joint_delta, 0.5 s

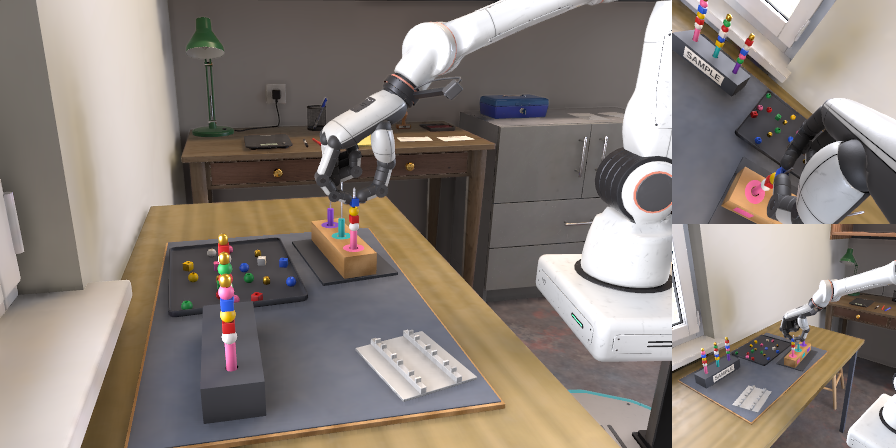R joints 2 -8 121 13 35 -41, 576 47 136, 5 1 -100, 96 26 5, 0, tips 25 51 154, 26 80 156, 9 64 88, -14 61 79, -31 59 72. Torso joints 329. Base. Camera 623 981 427, -2 -94 -33, -100 2 0

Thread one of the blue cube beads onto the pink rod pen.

R499500501500499501502t500499500i500502500m500500500r500500500l501500500 B500500500
